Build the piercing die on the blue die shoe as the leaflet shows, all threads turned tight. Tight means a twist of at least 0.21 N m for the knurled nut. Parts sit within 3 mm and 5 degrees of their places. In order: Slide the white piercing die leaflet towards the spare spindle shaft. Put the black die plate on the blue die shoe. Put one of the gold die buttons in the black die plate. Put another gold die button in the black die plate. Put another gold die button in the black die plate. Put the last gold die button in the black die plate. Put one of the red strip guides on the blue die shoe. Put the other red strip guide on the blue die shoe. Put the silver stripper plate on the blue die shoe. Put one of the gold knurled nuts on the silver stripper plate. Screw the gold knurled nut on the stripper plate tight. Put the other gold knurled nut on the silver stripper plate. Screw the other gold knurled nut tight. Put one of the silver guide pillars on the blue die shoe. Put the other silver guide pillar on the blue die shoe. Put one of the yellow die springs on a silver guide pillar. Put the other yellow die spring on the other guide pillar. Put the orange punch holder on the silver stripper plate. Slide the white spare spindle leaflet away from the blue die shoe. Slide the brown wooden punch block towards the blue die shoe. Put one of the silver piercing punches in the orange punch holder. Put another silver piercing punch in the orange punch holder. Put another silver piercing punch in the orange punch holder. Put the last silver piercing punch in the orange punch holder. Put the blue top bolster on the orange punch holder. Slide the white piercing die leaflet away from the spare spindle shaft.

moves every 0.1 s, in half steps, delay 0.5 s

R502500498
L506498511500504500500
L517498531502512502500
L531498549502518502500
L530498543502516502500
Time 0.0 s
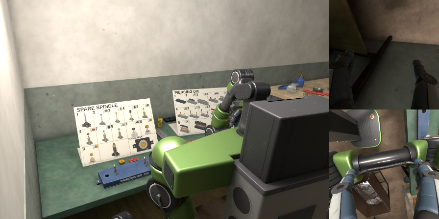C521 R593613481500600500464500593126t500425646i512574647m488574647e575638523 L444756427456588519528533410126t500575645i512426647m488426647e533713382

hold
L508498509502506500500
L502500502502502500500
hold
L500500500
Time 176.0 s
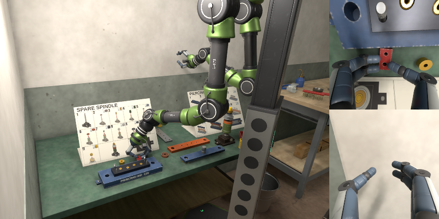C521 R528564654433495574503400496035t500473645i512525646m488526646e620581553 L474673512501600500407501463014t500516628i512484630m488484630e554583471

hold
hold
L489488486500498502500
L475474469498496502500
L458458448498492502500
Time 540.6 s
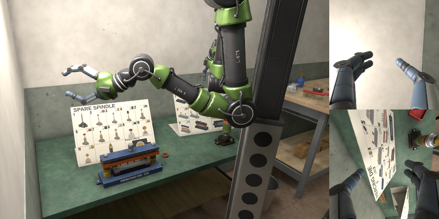C521 R575593620499600500532501405090t500446645i512553647m488553647e569571525 L428551427400496498496600500050t500535645i512467646m488467647e564569431

done
